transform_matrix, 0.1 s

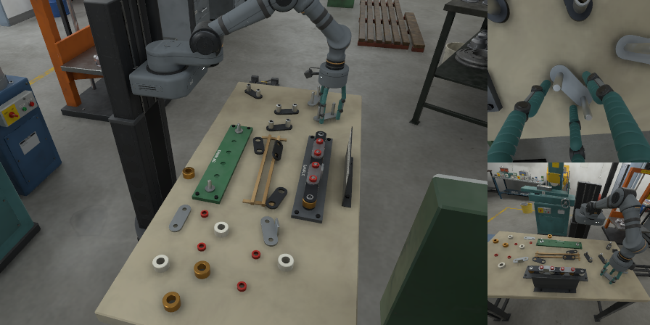R 649 101 869, 0 1 -100, -61 79 0, 68. Base. Camera 652 -1127 1581, -21 76 -62, 97 26 -1
matrix: -0.790 -0.614 0.002 0.649 -0.614 0.790 0.005 0.101 -0.004 0.003 -1.000 0.869; gripper: 0.068
base: 0.000 0.000 0.000

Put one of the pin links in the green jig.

matrix: -0.790 -0.614 0.002 0.649 -0.614 0.790 0.005 0.101 -0.005 0.003 -1.000 0.869; gripper: 0.044
